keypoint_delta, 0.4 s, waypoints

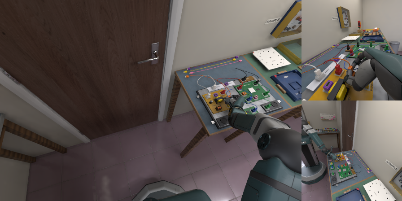R 461 720 467, -20 64 74, 94 -9 33, 2, tips 22 35 107, 18 58 108, 6 45 63. Base. Head 77 58. Camera 743, 0 85 53, 100 0 0

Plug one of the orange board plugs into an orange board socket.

R500508500504500502496501499t500525482i505477483m500500501 B500500500 E499500
